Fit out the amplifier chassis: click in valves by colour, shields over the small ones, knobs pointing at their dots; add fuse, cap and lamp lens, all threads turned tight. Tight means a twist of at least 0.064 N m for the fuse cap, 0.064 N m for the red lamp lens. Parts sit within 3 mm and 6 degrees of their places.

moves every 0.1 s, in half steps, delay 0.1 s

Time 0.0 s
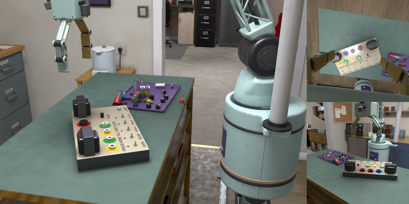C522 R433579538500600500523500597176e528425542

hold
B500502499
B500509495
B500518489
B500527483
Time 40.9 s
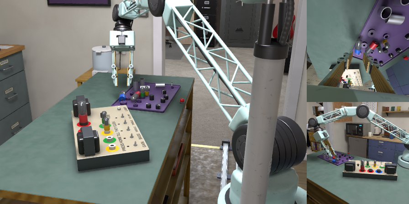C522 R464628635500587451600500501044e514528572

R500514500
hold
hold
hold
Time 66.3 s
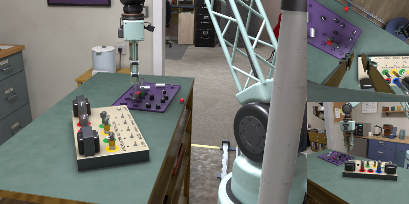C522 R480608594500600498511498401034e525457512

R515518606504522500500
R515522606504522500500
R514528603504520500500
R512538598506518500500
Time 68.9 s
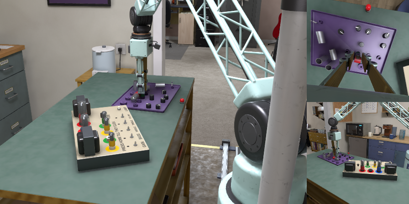C522 R487635638500600500477500403034e523487545

hold
hold
hold
hold
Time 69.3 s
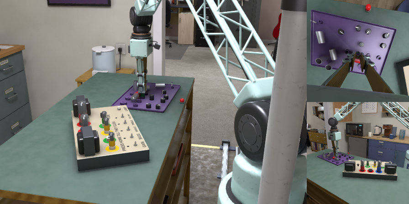C522 R487635638500600500478500403019e523487545

hold
hold
R500486500
R500470500
R500452500
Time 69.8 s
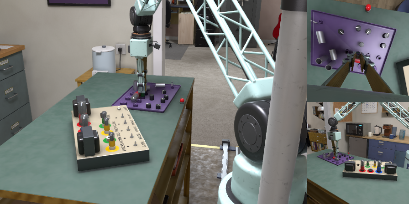C522 R487634638500600499478499403018e523487545

R498440495
R496426477
R493422458
R488434433
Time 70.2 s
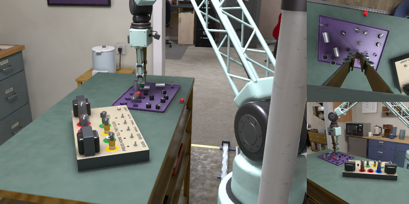C522 R487624637500600500477500403018e525480539

R483450413498502499500
R480468401
R480476399
R480484399
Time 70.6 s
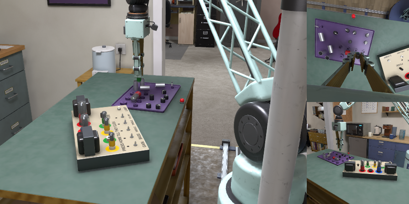C522 R483610618500600502476502403018e525466524

R481486397
R481490397
R481492397496502500500
R481496397
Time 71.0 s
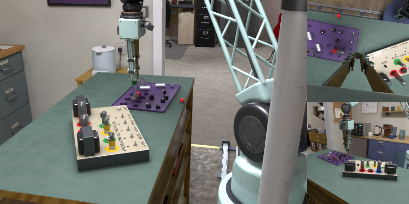C522 R479607596500600502476502403018e525455509

R482496396
R479498397
R479500397
R481502397
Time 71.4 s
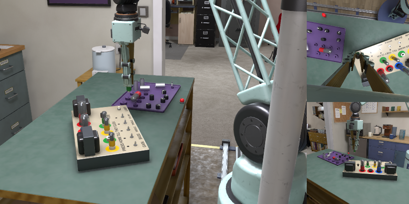C522 R474606573499600502476502403018e525447495

R481502397496502500500
R481502397
R479504397
R480508395
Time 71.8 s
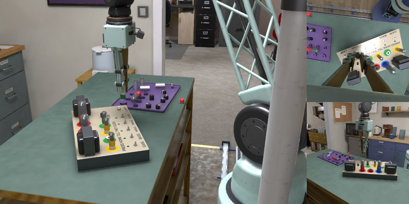C522 R470606551500600502475502403018e525442481

R479510397
R481514397
R480518399496502500500
R481526402
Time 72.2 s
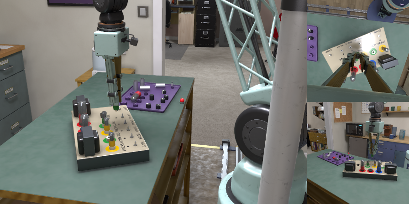C522 R466608528500600502475502403018e524438470

R484534412
R488540439
R493540469
R496534490
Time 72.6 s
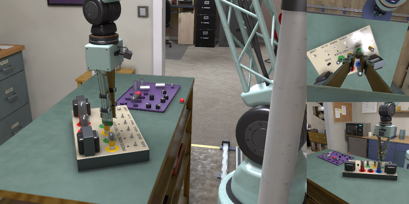C522 R462615510500600502474502404018e520438464

R497524497
R500512500
hold
hold
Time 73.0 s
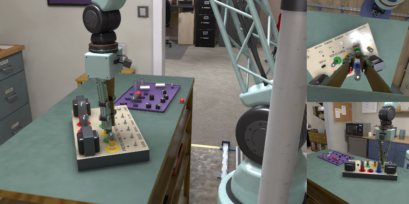C522 R462620509500600500474500404018e516440467

hold
hold
R500506500498500499500
R500510500497500501500
R500512500497500501500
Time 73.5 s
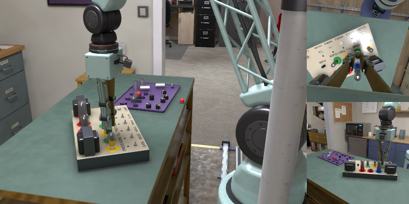C522 R462621509500600500474500404018e516440467

R500510500
R500510500
R500510500
R500514500
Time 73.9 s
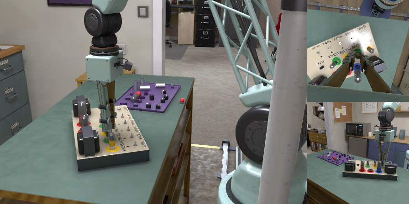C522 R462623509499600499474498404018e515441469

R500516500
R500518500
R500518500
R500514500
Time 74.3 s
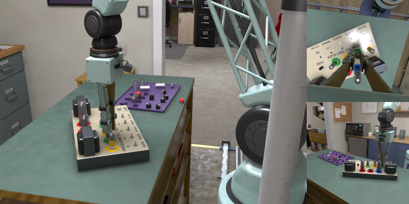C522 R462624509500600499474499404018e514441470

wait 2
R500508500
R500502500500500500510
R500500500
hold
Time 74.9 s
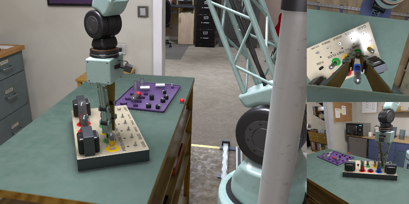C522 R462624509500600499474499404018e514441469

hold
hold
hold
R500484500
R500468500
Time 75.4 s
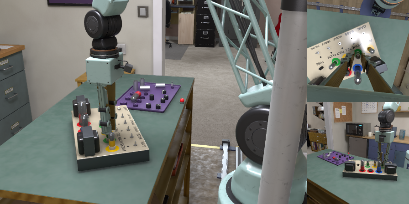C522 R462624509500600499474499404029e514441469

R501454503501498498500
R502448512502494496500
R505452541506484491500
R510464575510476487516
